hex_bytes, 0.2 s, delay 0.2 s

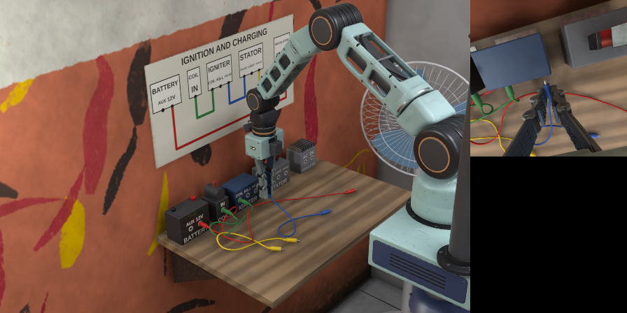R 44 933 1590, 1 100 0, 69 0 72, 10. Base. Camera 986, -2 46 89, 100 5 0

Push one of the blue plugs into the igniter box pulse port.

87F7FF7FD800800800FFF800800800
